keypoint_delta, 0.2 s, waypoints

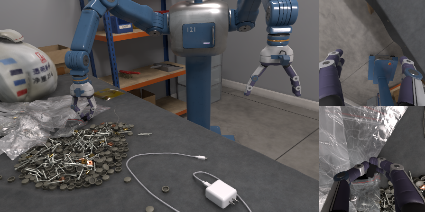R -337 429 943, -6 100 2, 99 6 -10, 6, tips 0 -14 145, 12 2 144, -12 16 146. L 340 296 752, 0 100 0, -99 0 13, 126, tips 0 75 145, 12 -74 147, -12 -74 147. Camera 450, -3 40 92, 100 7 0

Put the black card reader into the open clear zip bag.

R502500501510500495497499497t500506498i500500501m500491496 L500500500499500500499500500
